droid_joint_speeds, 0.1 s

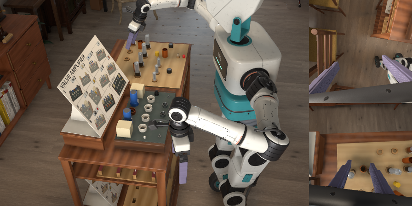R joints 107 75 -97 98 79 -85 52, 508 -478 199, 32 -17 -93, -49 -87 0, 54. L joints 120 76 -99 99 -80 108 -156, 400 441 248, 0 0 -100, 0 -100 0, 128. Torso joints 402. Base. Camera 546 1246 1233, -7 -76 -65, -99 12 -4

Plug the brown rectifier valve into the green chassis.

[-0.12, 0.21, 0.07, -0.49, -0.02, 0.15, -0.49, 0.58, 0.00, 0.00, 0.00, 0.00, 0.00, 0.00, 0.00, 0.00, 0.000, 0.000, 0.000, 0.00]
